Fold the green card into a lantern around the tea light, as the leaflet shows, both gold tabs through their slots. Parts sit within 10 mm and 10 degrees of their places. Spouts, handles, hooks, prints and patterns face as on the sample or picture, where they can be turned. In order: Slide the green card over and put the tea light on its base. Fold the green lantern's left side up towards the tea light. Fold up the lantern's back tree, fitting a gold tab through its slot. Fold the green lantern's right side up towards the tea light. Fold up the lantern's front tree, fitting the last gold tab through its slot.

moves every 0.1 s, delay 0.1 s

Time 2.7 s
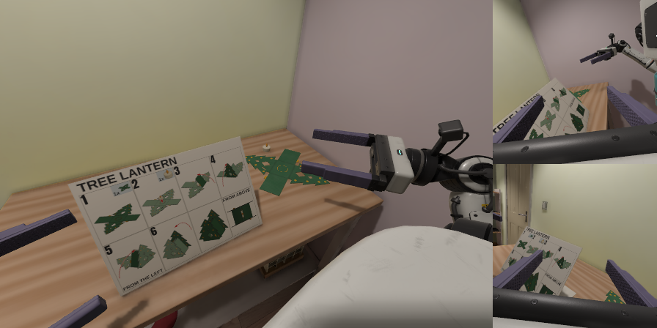C538 R535559340409507542542497591128e596603254 L449560280571507570569513429128e416606180

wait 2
L502498501500501500500
L506494502501502500500e494497505
L510491503502504500500e491495507
L513488503502505500500e488493510
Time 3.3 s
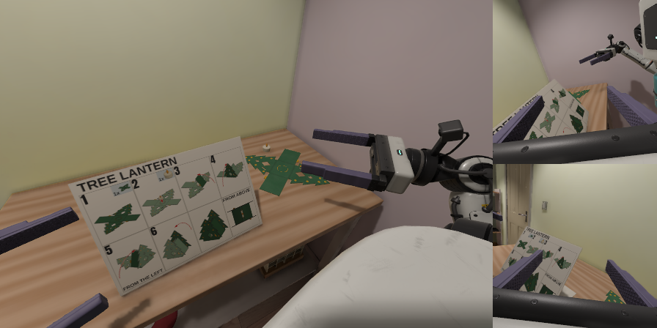C538 R535559340409507542542497591128e596603254 L451558280573506568567514427128e414605182

L516485503502506500500e485490512
L519484503502507501500e482488514
L521483503501507501500e480485516
L523483502501508501500e478482517
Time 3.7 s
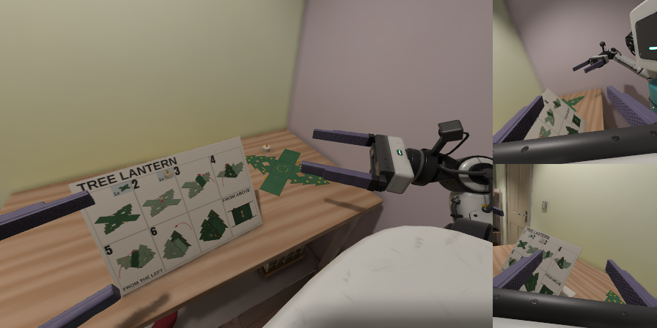C538 R535559340409507542542497591128e596603254 L458551282579505561560517421128e406599188

L525484501500509501500e477478518
L525486501499508501500e477475518
L524488501498507502500e477471516
L522491501497507502500e477468515
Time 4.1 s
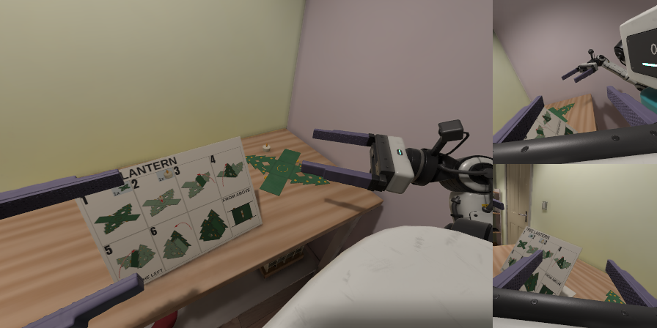C538 R535559340409507542542497591128e596603254 L470544282586508550549517414128e395588196

L520494502496506503500e478465513
L517497503495504503500e480463511
L513499504494502503500e481462507
L509501505493500503500e483461505
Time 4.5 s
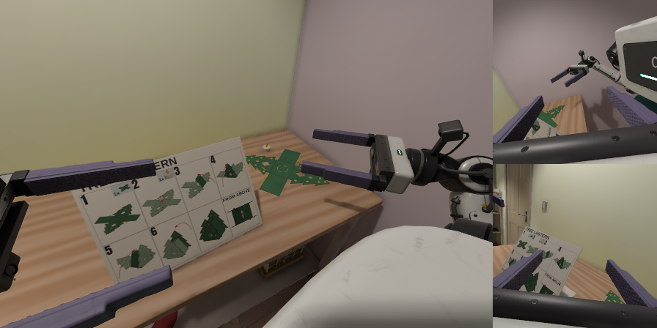C538 R535559340409507542542497591128e595603254 L477542283589514543541514410128e388576200

L505502507493499503500e486461503
L501503508493497503500e488462499
L496503510494495503500e490464496
L492503511494494502500e492465494
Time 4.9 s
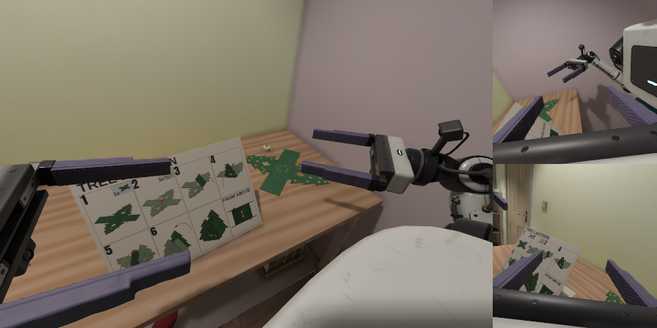C538 R535559340409507542542497591128e596603254 L480543287587524543543505410128e381555201

L490503511494494502500e495467495
L488502511495493502500e496471493
L487500511496493501500e497474492
Re500500499 L486499511497493500500e498477492
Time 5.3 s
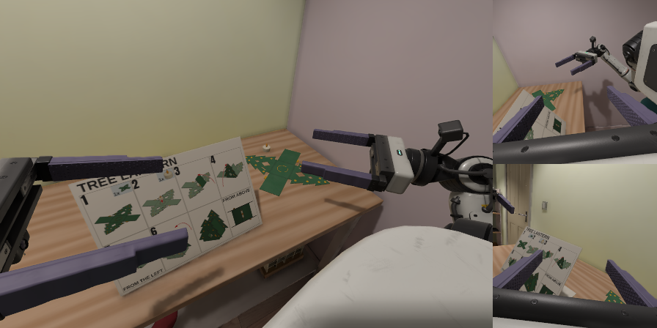C538 R535559340409507542542497591128e596603254 L475544292582530549552498415128e379541198

L486499510498493500500e499481491
L488499507498494501500e500484493
L490499505498495501500e500488494
L493499504499497500500e500493496
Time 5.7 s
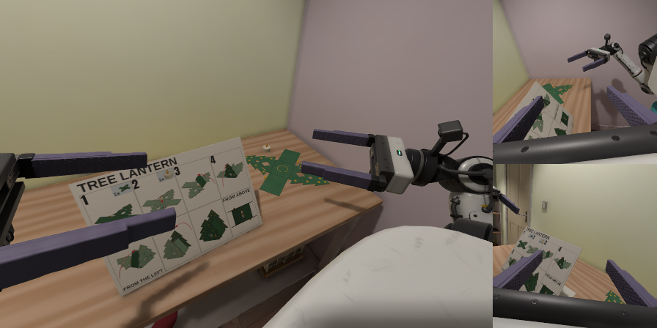C538 R535559340409507542542497591128e596603254 L470544296577532555559496420128e379536196

L496499503500498500500e500496498
Le500498499
hold
hold
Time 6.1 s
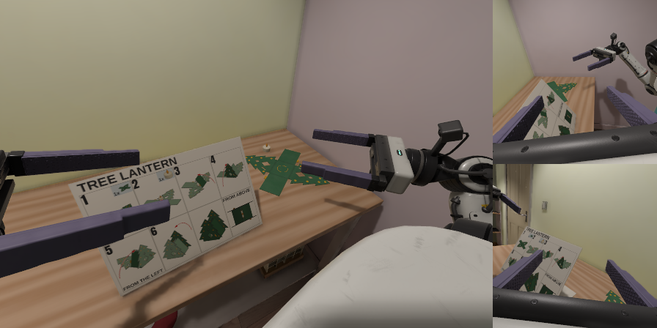C538 R535559340409507542542497591128e596603254 L468544297575532558562495422128e379534194

R500501500 L500502500
R500507500e500508501 L500507500e500506500
R500515500e500516501 L500515500e500515500
R500521500e499521499 L500521500e500521500
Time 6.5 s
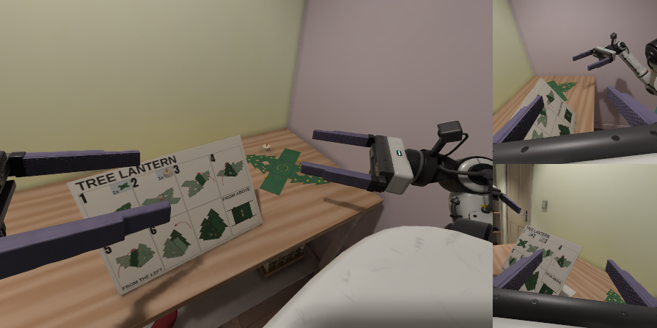C538 R535559340409507542542497591128e595603254 L468544297575532558562495422128e379533194

R500524500e498521498 L500524500e500522499
R500524500e498521498 L500524500e500522499
R500521500e500520500 L500521500e500520500
R500515500e503519503 L500515500e500517500
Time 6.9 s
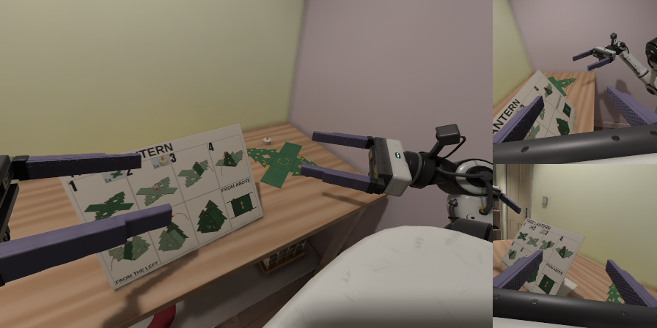C538 R535561340409507542542497591128e595604253 L468545297575532558562495422128e379534194

R500507500e504511504 Le500510500
R500501500 L500501500
hold
hold
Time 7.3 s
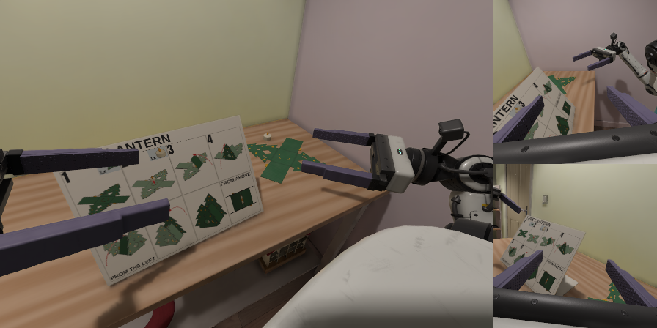C538 R535559340409507542542497591128e596603254 L468543297575532558562495422128e379533194

hold
L500500500
B500500494
B500500482
B500500469
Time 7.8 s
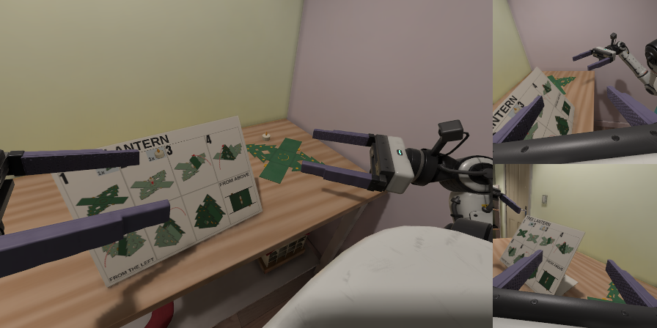C538 R535559340409507542542497591128e596603254 L468543297575532558562495422128e379533194

R501500500 B500500457
R501500500 L501500500 B500500447
R501500500 B500500438
B500500432
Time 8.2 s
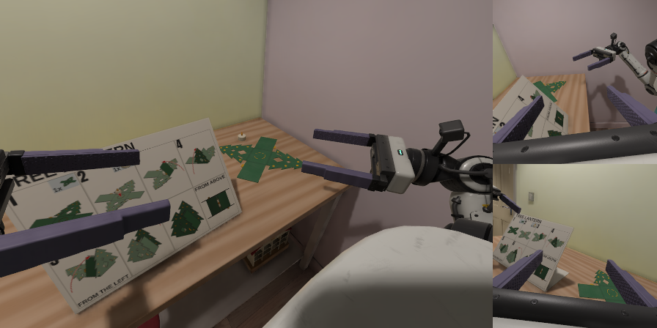C538 R535559339409507542542497591128e596603254 L468543297575532558562495422128e379533194

B500500429
B500500428
B500500429
B500500433
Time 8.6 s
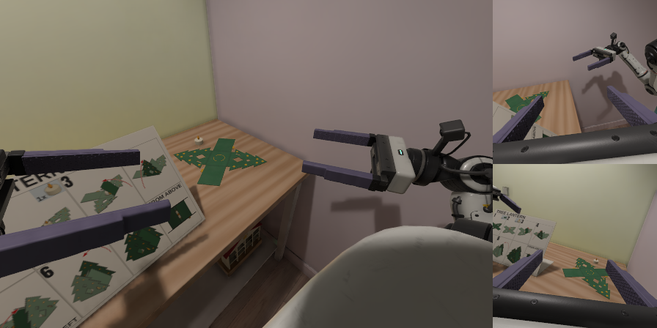C538 R535559339409507542542497591128e596603254 L468543297575532557562495422128e379533194

R500500500 B500500440
L500500500 B500500449
B500500459
R499500500 B500500471
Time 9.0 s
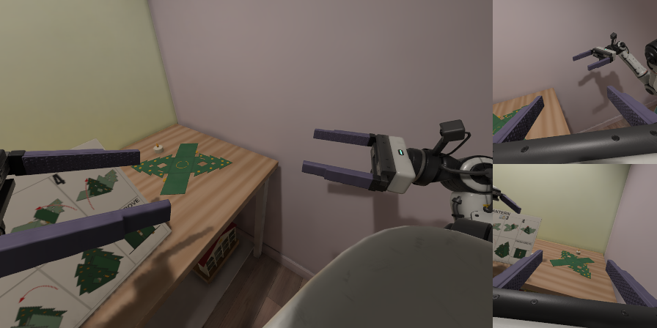C538 R535559339409507542542497591128e596603254 L468543297575532557562495422128e379533195

B500500484
R498500500 L499500499 B504500495
B515500501
B530500502
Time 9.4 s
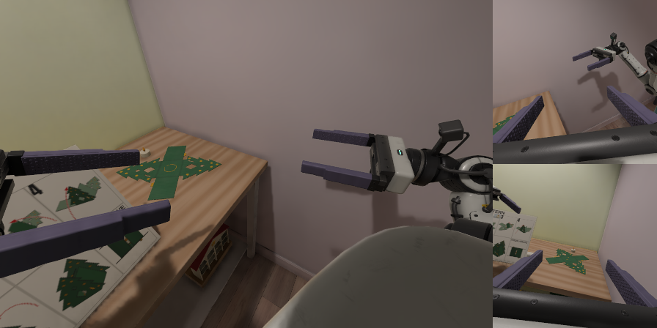C538 R535559340409507542542497591128e595603255 L468543297575532558562495422128e378533195

B539500500
B537500500
L500500500 B524500500
hold
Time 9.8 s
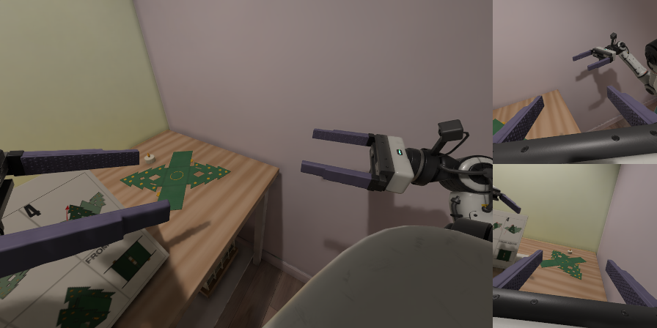C539 R535559339409507542541497591128e596603254 L468544297575532557562495422128e379533194

hold
hold
hold
hold
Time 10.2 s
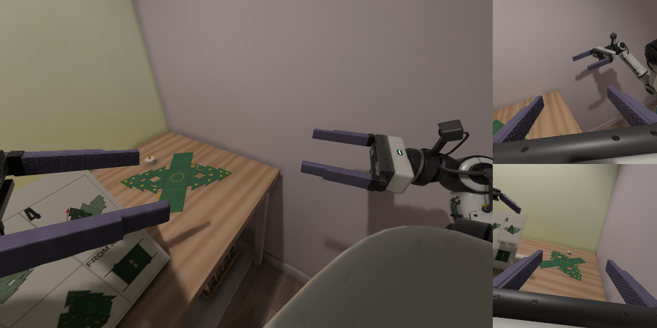C538 R535559339409507542542497591128e596603254 L468544297575532558562495422128e379533194

hold
R494501502498499498460 L499502502499499501467
R487503505495497496460 L498506505497498502500
R477505510491495493460 L497510509494497505500
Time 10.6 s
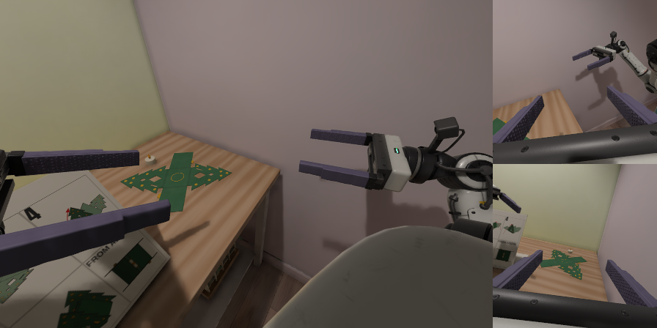C538 R532559341409511539539499592128e599601258 L467545298574535558563494423128e379532195

R466507514487494491500 L496515512492495507500
R456510519485494491460 L494519517490492510500
R448512522484493493476 L493522520489490512500
R445513523484494496500 L493523522489489513500
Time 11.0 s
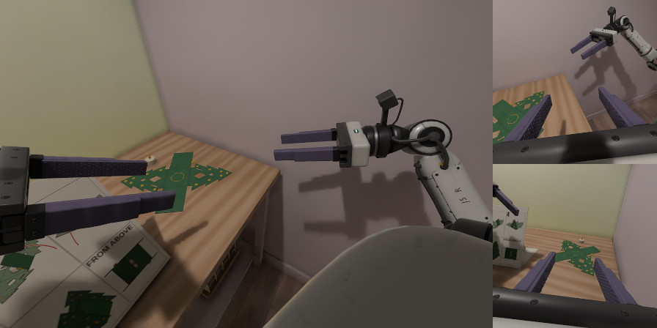C538 R513564348408530524530515594072e610587282 L465553305561553559572493431095e382520203

R445513522485496498500 L493524523489489513500
R449513521488498500500 L493523523489488512500
R454513519491499502500 L494523523490487512500
R460512517493500503500 L493524523491487512500e533467531
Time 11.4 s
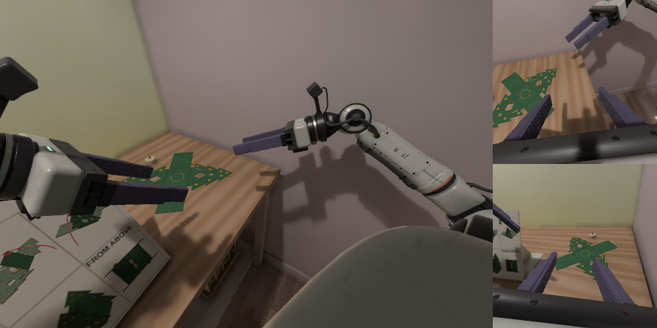C538 R490570357407535513525533591072e609570305 L462564315539572557584498446095e393505216

R465511516494501503500 L493524523492487512500e536472532
R466511516496501504500 L493524522492486511500
R464512517497501504500 L492524522492486509500
R457515519498502503500 L491526523492485508500
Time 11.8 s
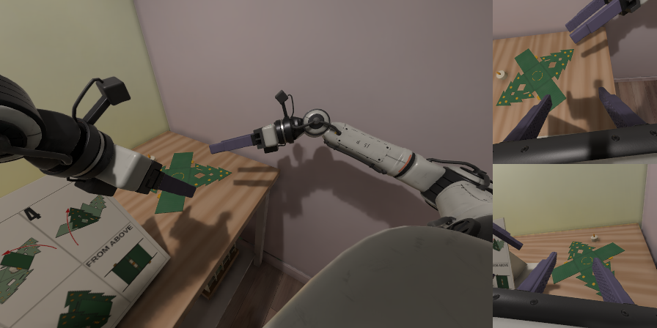C538 R474575365406532511524540588072e599570316 L458574326514584552593506465095e408496231

R448518521499502502500 L489528523493484507500
R444520522501502500500 L487530522493483505500
R444521523503502498500 L484531522492483503500
R444521523505503495500 L481530520492483500500
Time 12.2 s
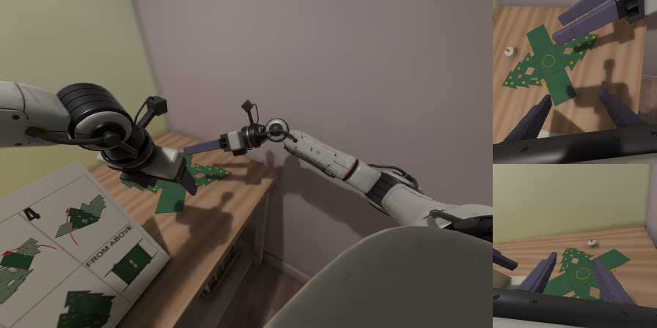C538 R454583373406532514526540588072e582578323 L454586334497590544598511485095e418498242

R444522523508503491500 L479529517492484496500
R445523523510503487500 L481526513493487494500
R446524522512503484500 L483522510494489494500
R453521520512502482500 L487515506496493495500
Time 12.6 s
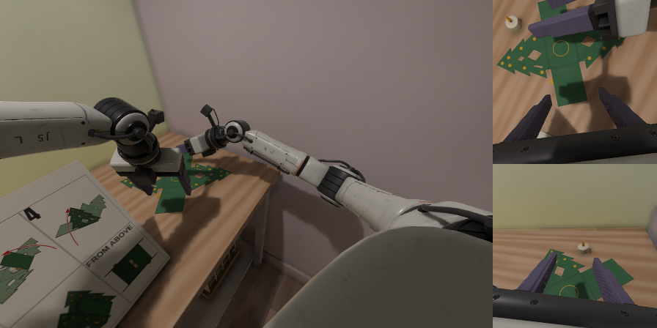C538 R428595385414546523536521591072e548578330 L444599342494595530600503509095e423514254

R462516516511502482500 L492509503498496497500
R473510511508502487500 L495503502
R483506506505501492500 L499501501
R491503502503500495500 L500500500500500500500
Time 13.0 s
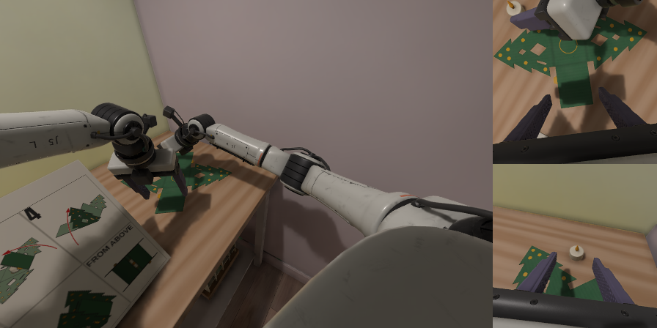C538 R416601391426559531540502592072e530570331 L442602343496596528599500513095e423517255

R496501500
hold
hold
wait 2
R497502501 L500500502
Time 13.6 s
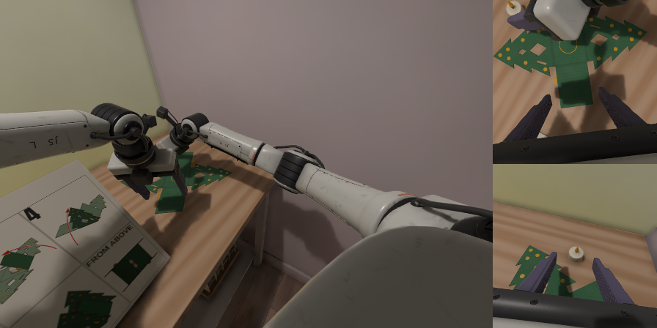C538 R415601391427560532540500592072e528569331 L442602343496596527599500513095e423517255

R494505503 L500500504
R488509506 L499505507
R483513508 L498511508
R481516509 L499520506
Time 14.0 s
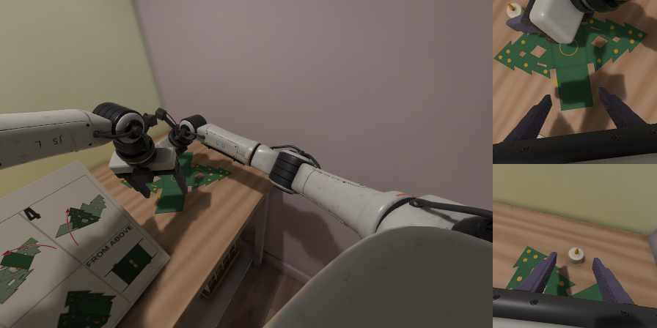C538 R411604393427560531540500592072e520568329 L441603345496596527599500513095e424521257

R482515510 L500525503
R487511507 L500522501
R492507504 L500514501
L500506500
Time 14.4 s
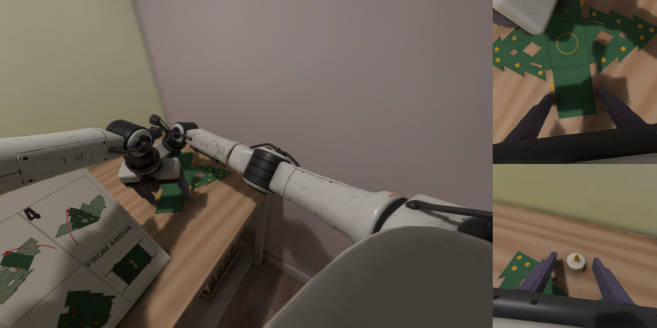C538 R404610396427560531539500592072e508561323 L441613346496596527599500513095e425526258

R499501501 L500503500
L500503500500500500500
R500501500500501500461 L500503500500500500482
R500501500
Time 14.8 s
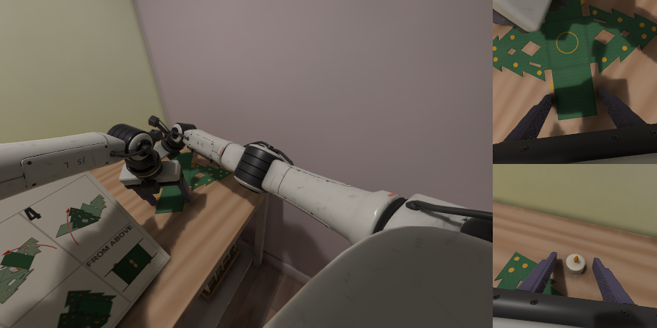C538 R404610396427560532540500592072e506561323 L441613346496596528599500513095e425526258

R500501501500500500500
hold
hold
hold
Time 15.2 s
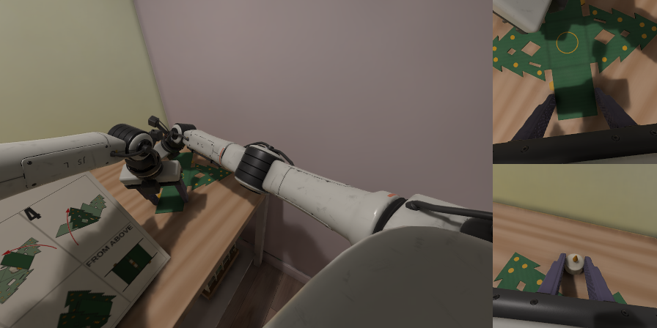C538 R404610396427560532540500592036e507561323 L441613346496596528599500513079e425526258

R500500500500500500496 L500503500500500500497
hold
hold
hold
R501497500 L500502500
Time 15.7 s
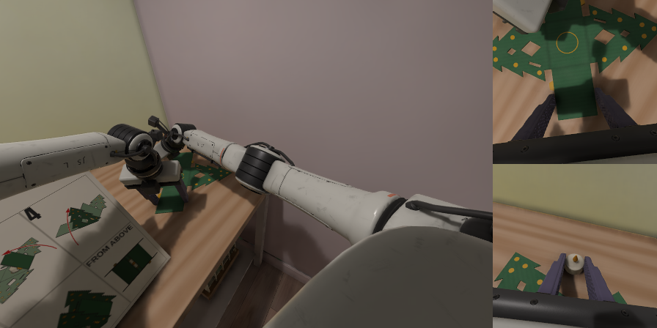C538 R404610396427560532540500592036e507561323 L441613346496596528599500513079e425526258

R503492499 L501501499
R509488494 L503500497500501500500
R515485489500499500500 L507500494
R524489483 L512500491500501500500
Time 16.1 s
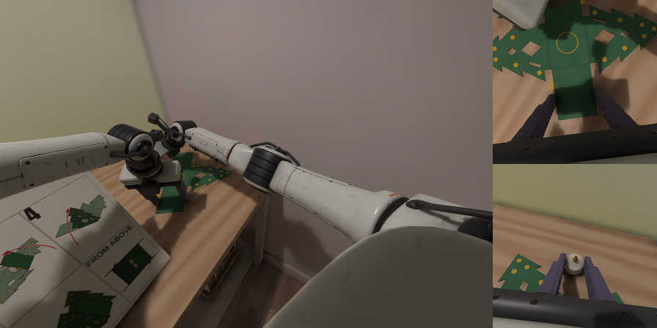C538 R406607395427560533541500591036e513564326 L442613346497596528599500512079e425525258

R532495478499498500500e549524509 L515500487500502500500
R537499473e553524505 L519500484500503500500
R541499470500498501500 L522500482500504500500e502483496
R543499469500497500500 L525500481500504500500
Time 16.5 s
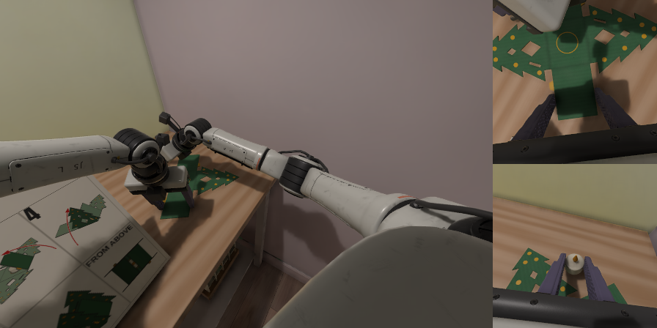C538 R421604384427560531539500592036e541575331 L450613339498596528600500508079e424518256

R544499469499497500500 L526500480499504500500
R543500469 L525500480499504500500
R543500469500498500500 L525500480500504499500
R544500469500497500500 L524500481500504500500
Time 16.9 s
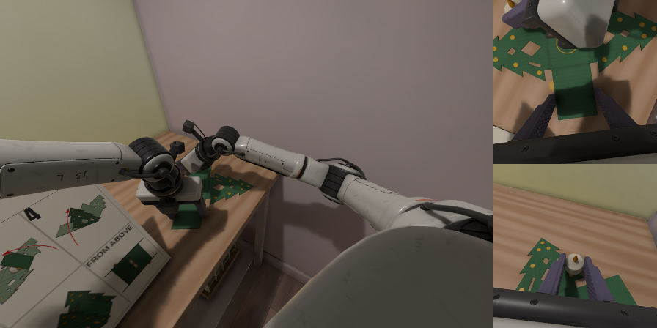C538 R441604370426560530537500593036e565578329 L461613331499596528600500502079e426513255

R544499470 L524500481500503500500
R543500470499498500500 L521500484499503500500e501499500
R541501471499498500500 L517500487499503500500e497504500
R535504475499498500500 L511501491
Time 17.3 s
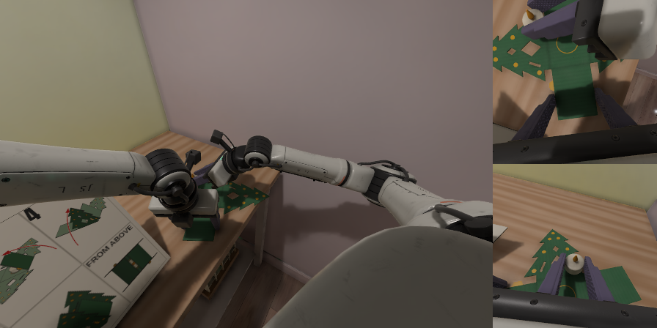C538 R461604357425560527534500594036e587572323 L471613323501596528600500497079e427511255

R528506480500498500500 L506500495500501499500
R519509487 L503500498
R510511493
R505510497
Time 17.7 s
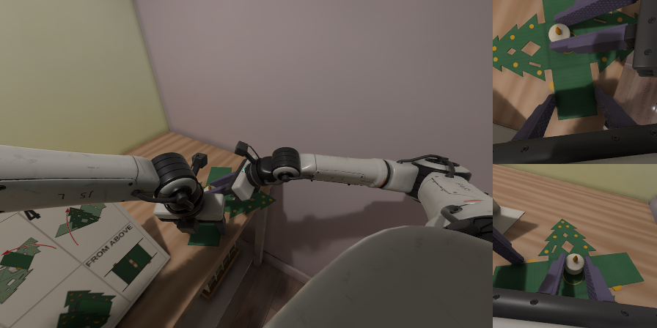C538 R472607349424560526532500595036e597566319 L473613321502596528600500496079e428510255

R502508500
hold
hold
R500500500
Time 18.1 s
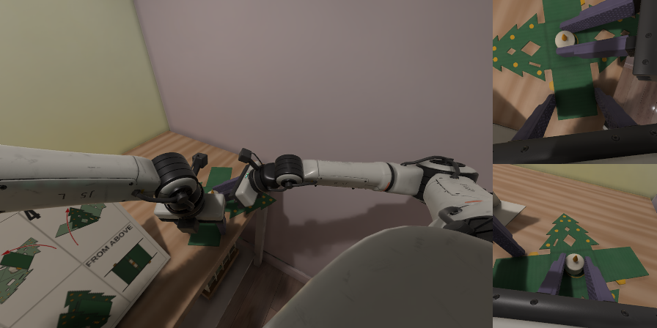C538 R473610349424560526532500595036e598566319 L473613321502596528600500496079e428511255

hold
hold
R500500500500500500516 L500500500500500500510
hold
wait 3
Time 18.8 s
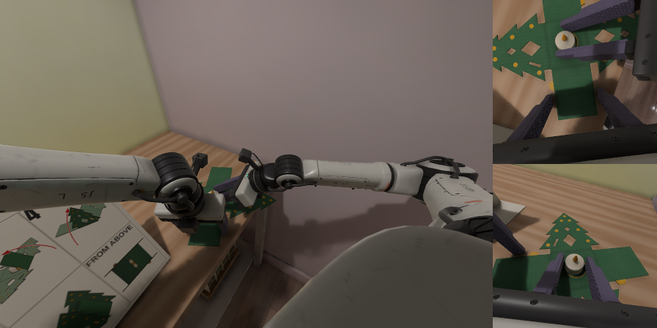C538 R473610349424560526532500595052e598566319 L473613321502596528600500496089e428511255

hold
R501499500500500500540 L500499500500500500505
R505496498500500500540 L500496500
R512491496500499500527 L500493500
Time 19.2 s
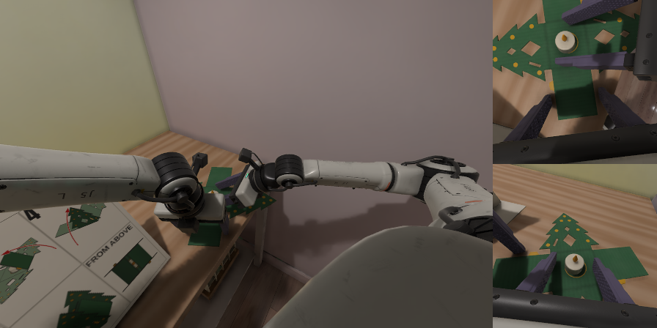C538 R474609348424560526532500595092e599565318 L473612321502596528600500496094e428510254

R523487494500498499500 L500489500
R532486493499495497500 L500487502501500500500
R534491496499492496500 L500491506504500500500
R534497500499490495500 L500496510506500500500
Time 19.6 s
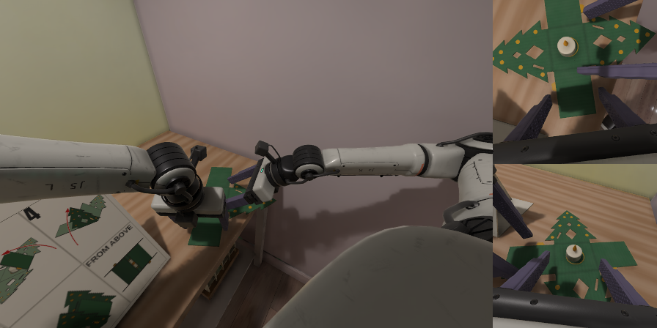C538 R486604346425563520525499597100e608545315 L473607322502595531600500496094e427508253

R533501502499489494500 L500498516509500500500
R532502502498488494500 L501499523513500500500e502500501
R528501501498489495500 L502499527516500499500e498507503
R520500501499492497500 L502499528517500499500e495511503
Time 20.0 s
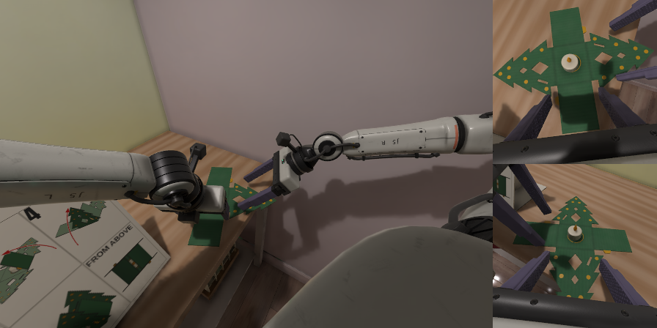C538 R500604347428569507509500600100e612531311 L474607332502588548600500496094e427508254

R512500500500495498500 L501498524515500499500e495512503
L501498516510500499500
L501499509506500500500
hold
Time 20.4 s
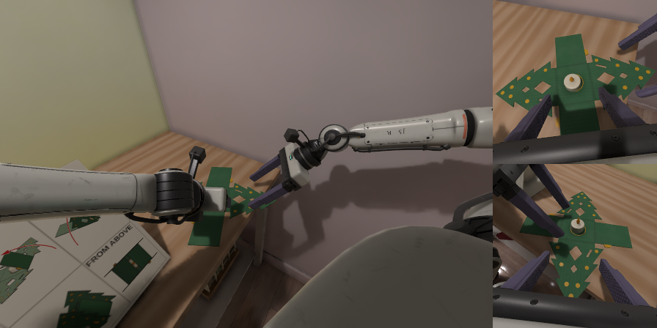C538 R504604347429571503505500600100e612530310 L474606339503579561600500496094e426512255

hold
hold
R499500500 L499500500
R498500500500499500500 L498500500 B499500498
R497500500 L497500500 B499500495
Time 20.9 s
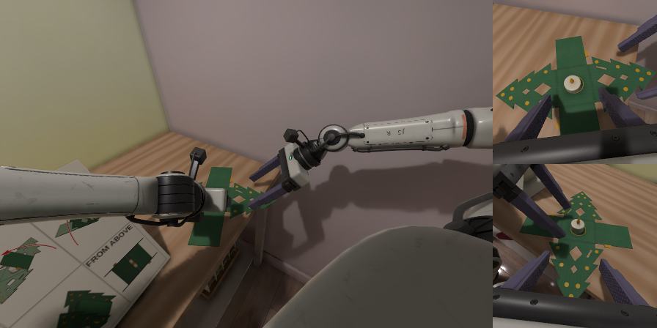C538 R503604347429571503504500600100e612530310 L474606339502579562600500496094e426512255

R496500501500499500500 L496500500500499500500 B498500492
R494501501 L494500501 B498500489
R492500502500499500500 L492500500500498500500 B497500486
R489500502500498500500 L489500500 B497500484
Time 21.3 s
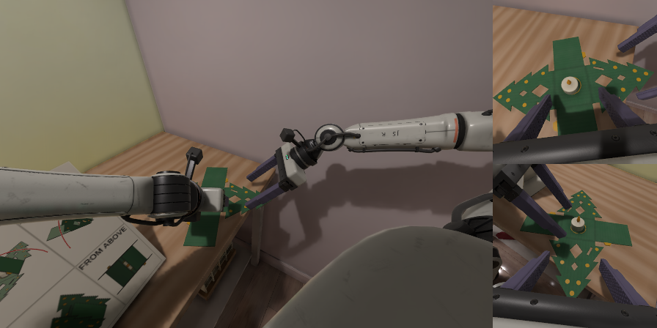C538 R500604348429571502503500600100e611534312 L471606340501579562600500498094e425512254

R486500502500497500500 L487500499500498500500 B497500483
R484500502500497500500 L485500498500497500500 B497500482
R482499502500497500500 L483500498500496500500 B496500480
R481499501500497500500 L482500498500496500500 B495500479
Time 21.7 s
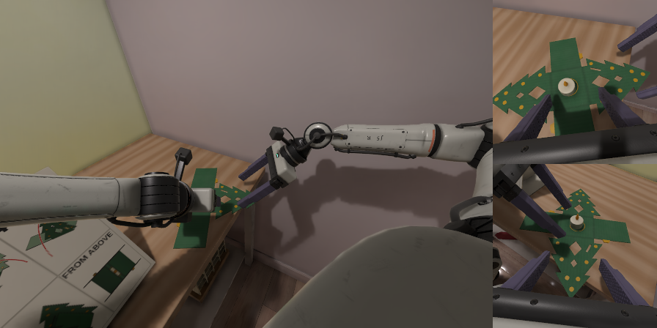C538 R493604348429571498498500600100e607546316 L465606339499579562600500502094e421512252

R480500501500496500500e485524511 L481500497500496500500e493496495 B495500478
R479501500500496500500 L480500496500496500500 B496500477
R478500500500496500500 L479500496500496500500 B496500478
R477500499500496500500 L479501495499496500500 B496500479
